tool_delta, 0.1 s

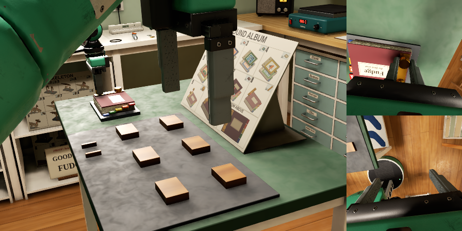R 12 140 419, 0 100 0, 40 0 -92, 110. L -281 413 1347, 0 100 0, -35 0 94, 24. Camera 474, -2 36 93, 100 6 0

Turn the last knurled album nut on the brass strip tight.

R500500500500500500500 L500500500499500557476
